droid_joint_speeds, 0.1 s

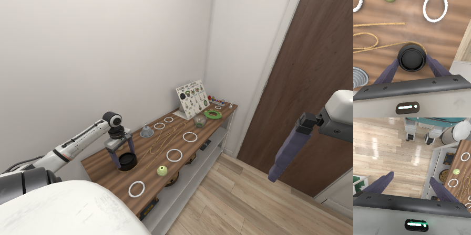R joints 145 21 -115 102 -41 82 -115, 366 -70 377, 0 0 -100, 0 100 0, 128. L joints -22 55 32 101 59 -101 98, 293 560 48, 0 0 -100, -96 -27 0, 96. Torso joints 400. Base. Head 40 32. Camera 139 58 591, 65 55 -53, 64 -77 0

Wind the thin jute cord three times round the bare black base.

[0.00, 0.00, 0.00, 0.01, 0.00, -0.01, 0.00, 0.00, 0.06, -0.06, -0.01, 0.00, -0.06, -0.05, 1.92, 0.25, 0.003, 0.000, 0.000, 0.00, 0.00, 0.00]
